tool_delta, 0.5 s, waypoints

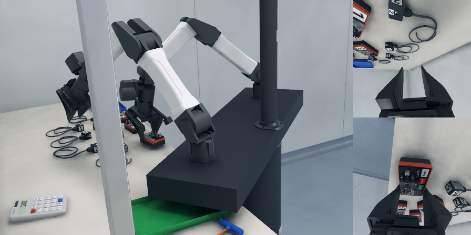R -145 560 1449, -21 94 27, -80 0 -60, 54. L -402 458 1429, -58 67 46, -61 1 -79, 45. Camera 588, -2 32 95, 100 7 0

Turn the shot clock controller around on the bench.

R502497509506500517490 L512422544511497511500
